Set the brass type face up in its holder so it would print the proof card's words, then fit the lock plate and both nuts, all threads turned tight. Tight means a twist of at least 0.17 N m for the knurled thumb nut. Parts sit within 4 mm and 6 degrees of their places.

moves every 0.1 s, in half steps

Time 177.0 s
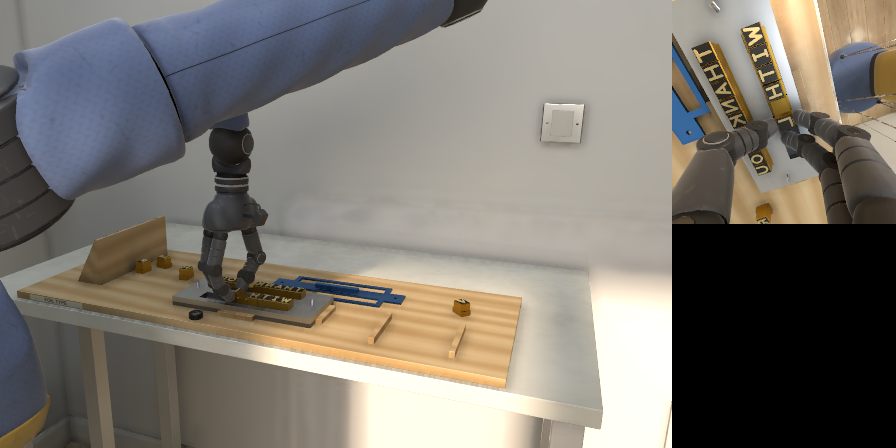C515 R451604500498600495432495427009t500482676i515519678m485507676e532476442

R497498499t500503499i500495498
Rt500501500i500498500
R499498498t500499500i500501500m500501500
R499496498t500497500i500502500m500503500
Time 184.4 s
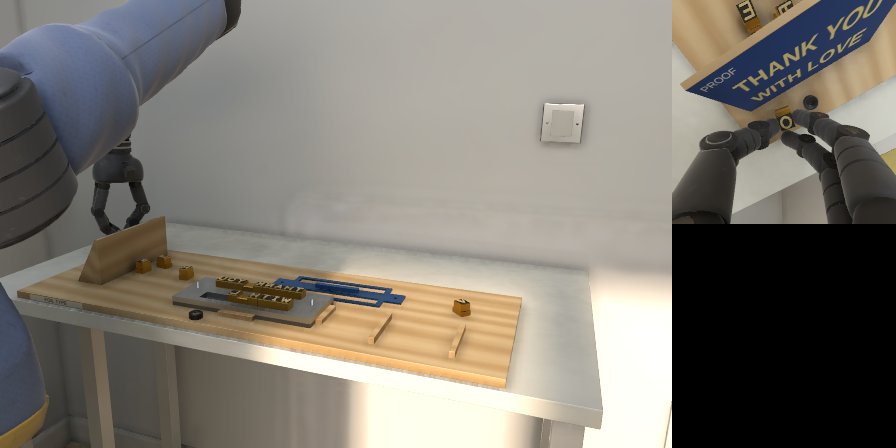C515 R373596576496600495418494443006t500484676i515519679m485507676e444479499

R533404458500536500500e559450471
R556414438498554501500e595464464
R571432422498570501500e621482458
R583458411498580501500e635502454
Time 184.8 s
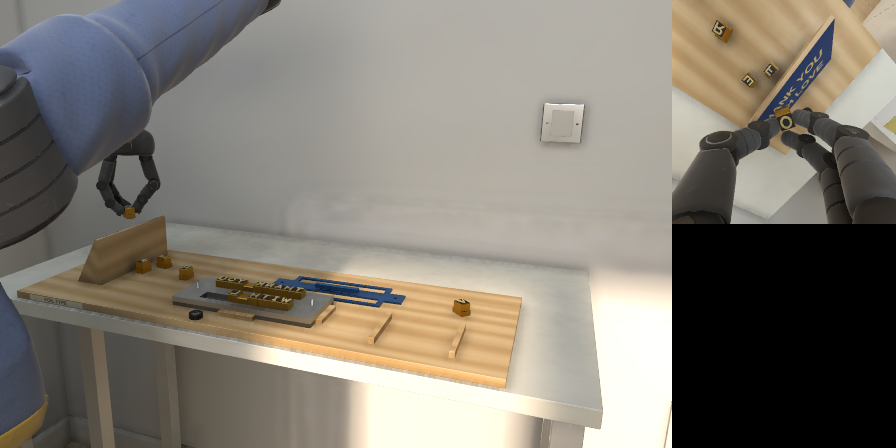C515 R385579562494600498402494482006t500484676i515519679m485507676e464470490

R584480406498586501500e634518453
R584504406497586499500e629532451
R582522409497584499500e616538452
R566542423497572499500e584512454
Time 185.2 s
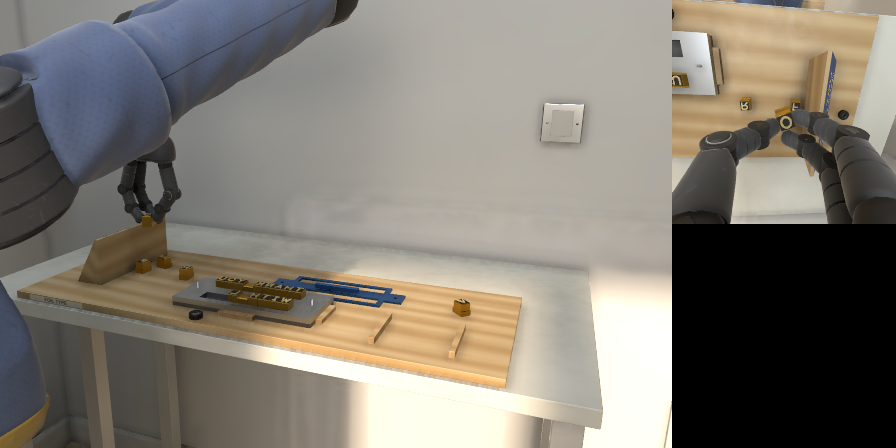C515 R403581543494600502410493543006t500484676i515519679m485507676e492475479

R550560439498556501500e551484459
R533572461497538499500e528498480
R518580476497522499500i500492497e521532500
R508574491e513546511
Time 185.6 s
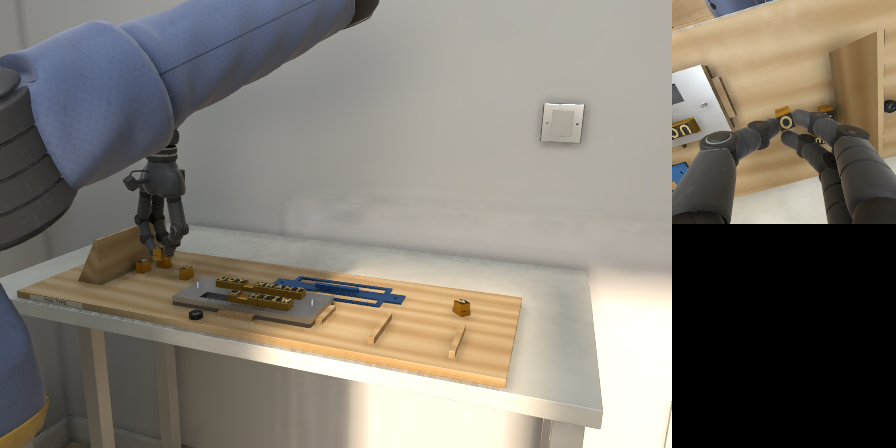C515 R410595536494600502423494563006t500484676i515519679m485507676e500475475

R502560496498502501500e510544513
R499540498e506534510
R496524498e503518505
Re502512503
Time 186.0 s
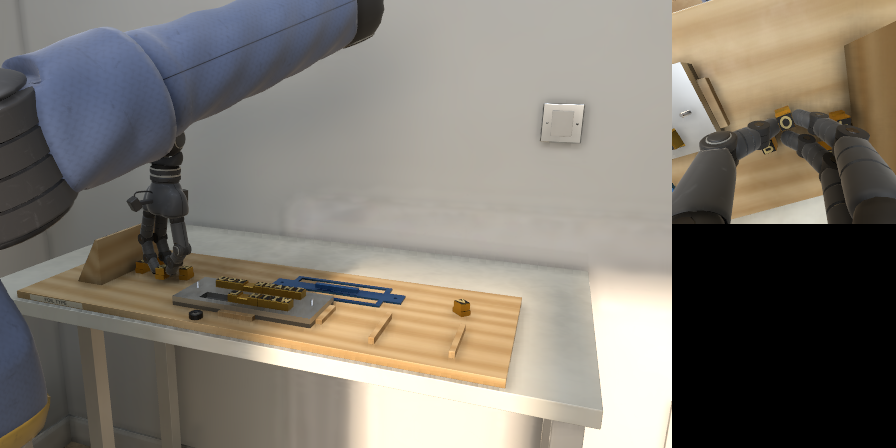C515 R410605536494600502423494564006t500484676i515519679m485507676e500482477

hold
R497498499
hold
hold
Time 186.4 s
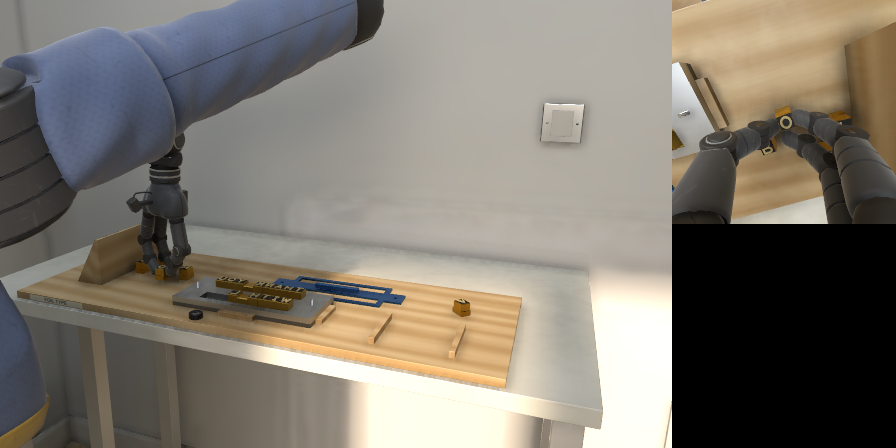C515 R410606536494600502423494564006t500484676i515519679m485507676e501483477

hold
R495496499
hold
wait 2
R499502498500504500500
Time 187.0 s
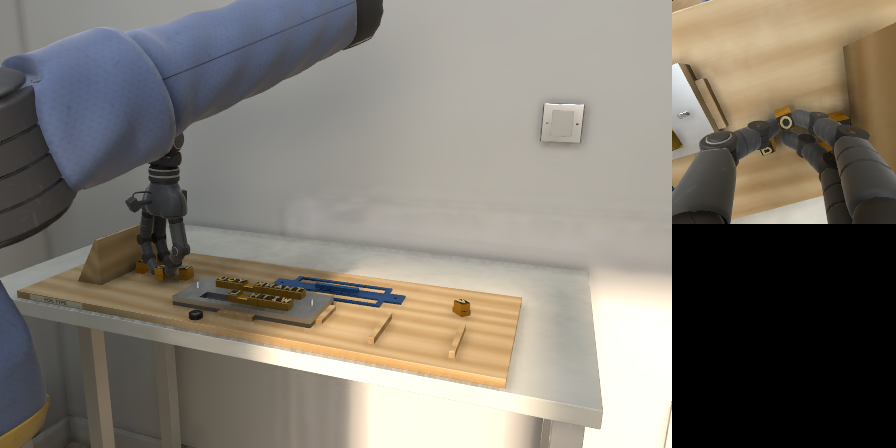C515 R410606536494600502423494564006t500484676i515519679m485507676e500482477

R499508498500506500500
R499508498500506500500
R499506498
hold
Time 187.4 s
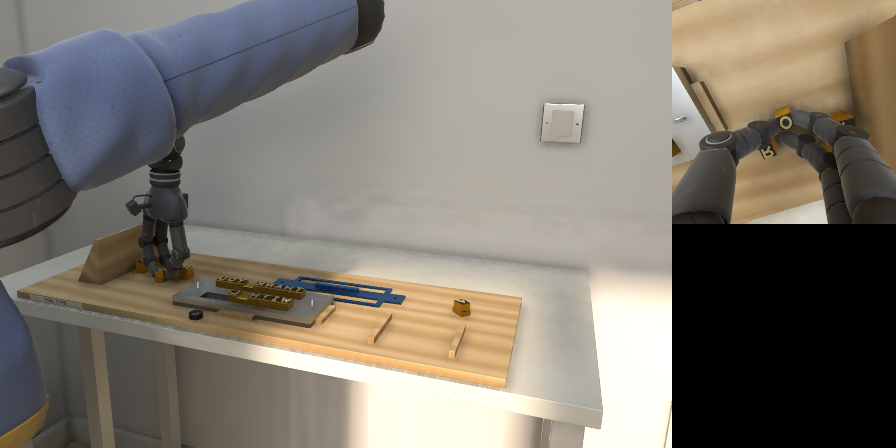C515 R410607536494600502426494567006t500484676i515519679m485507676e501484477

R497500499
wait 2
Rt500502499i500496499
Rt500501500i500500501
Rt500499500i500502500m500502500
R497498499t500497500i500503500m500503500
R497488499t500496500i500503499m500505500
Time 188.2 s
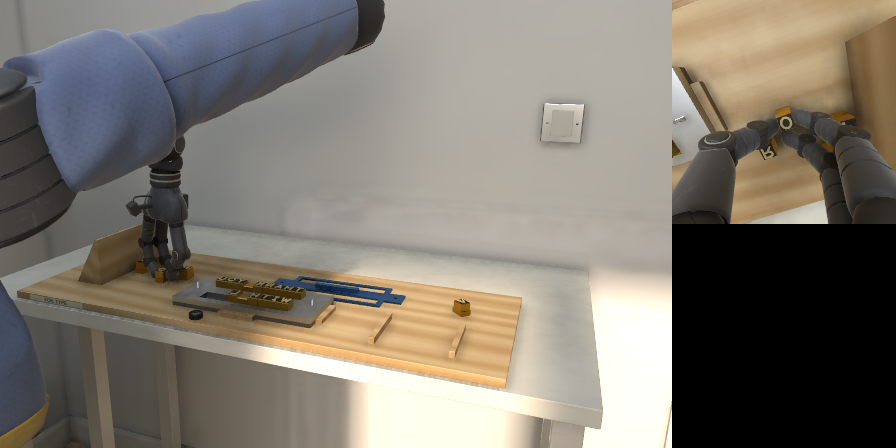C515 R410608536494600502426494567010t500482677i515521679m485508676e501484477

R497476499500496500500t500492500i500507500m500513501e499484494
R496466498500486500500t500491500i500506499m500515501e498474492
R495462499500474500500i500503500m500513502
R494472501500456500500
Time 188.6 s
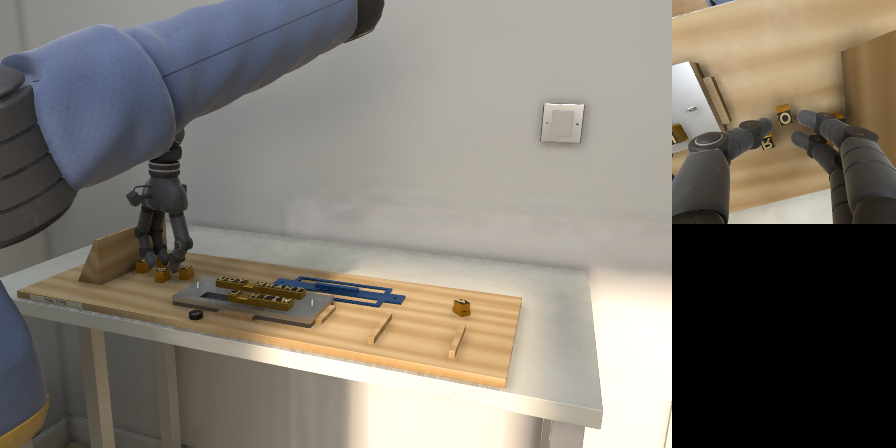C515 R410603535493600502421494561027t500474677i515527678m485521677e500479476

R493488500500438500500
R493496500500424500500m500502500e479476503
R491496501500416500500
R491496501499412498500
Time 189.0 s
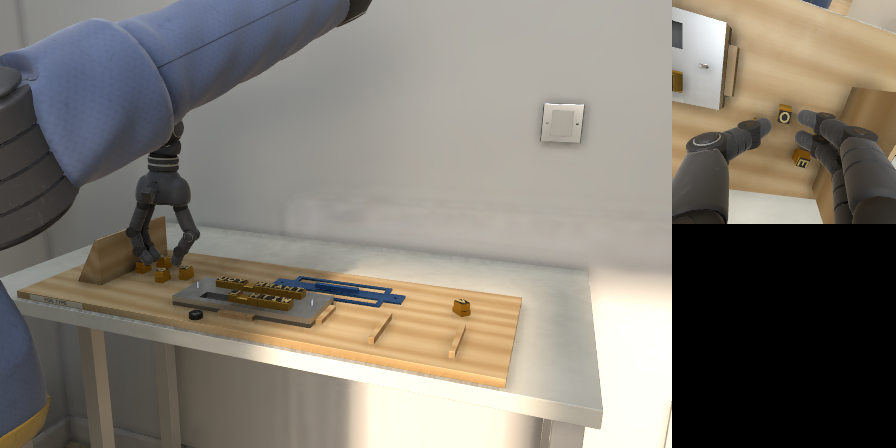C515 R409600536493600499402494517032t500472677i515527679m485526678e496474476

R491498501500410500500e467472507
R491498501500410500500e465468507
R493498500500414500500e465470507
R493496500500426500500
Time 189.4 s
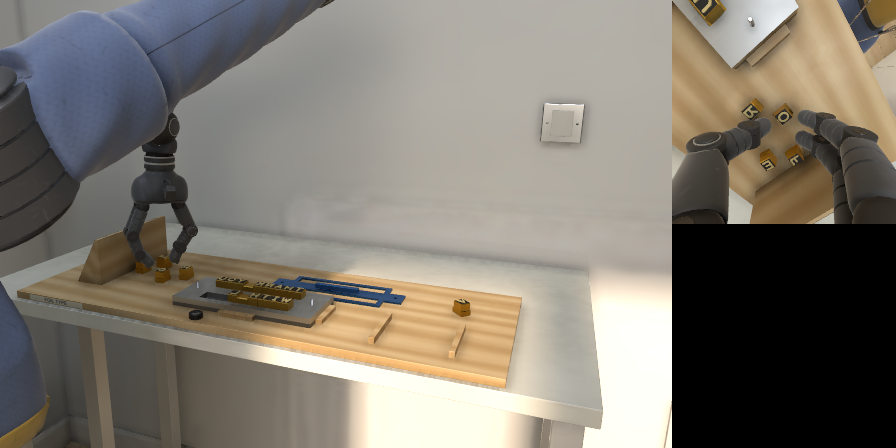C515 R408600536495600495412493453032t500472677i515527679m485526678e489467477

R493498500500440500500
R495496499502458499500
R496498498502476499500
R497498499500488500500
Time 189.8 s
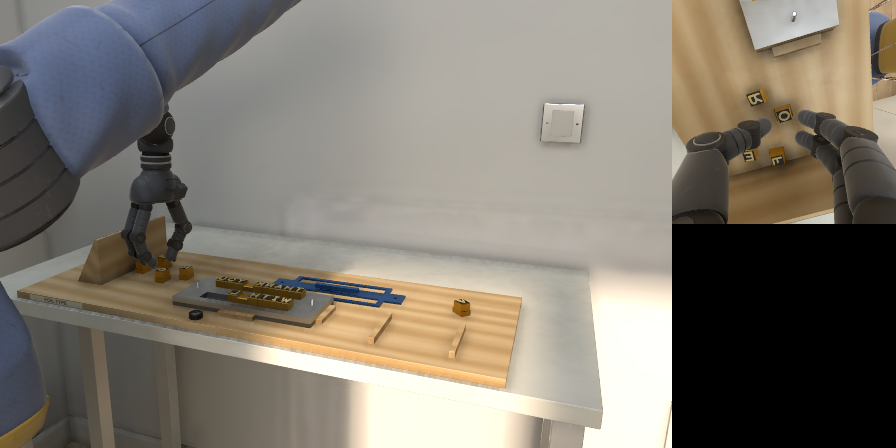C515 R407600536498600494438494422032t500472677i515527679m485526678e485463478

hold
hold
hold
R496510498500504500500t500502499i500498499m500499499
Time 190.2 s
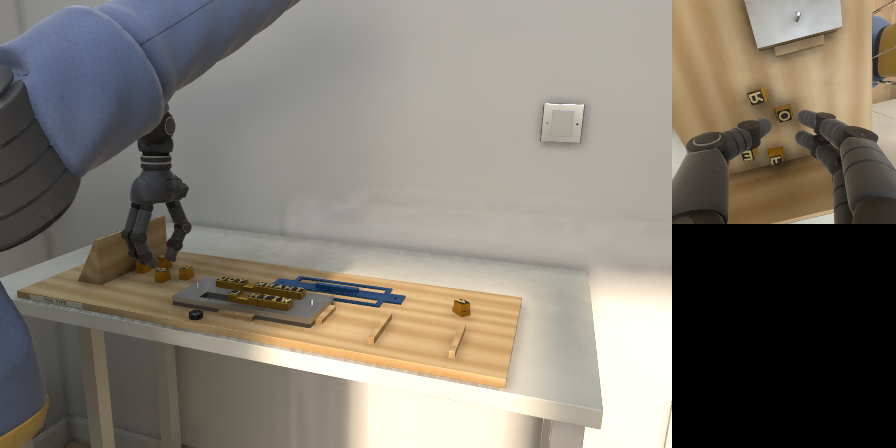C515 R407600536498600494440494421032t500472677i515527679m485526678e485463478

R496522498500506500500t500505499i500495499m500496499
R497526499t500501500i500498499m500499500
R497522499t500503500i500497500m500498500
R497516499t500499501i500501501m500500501
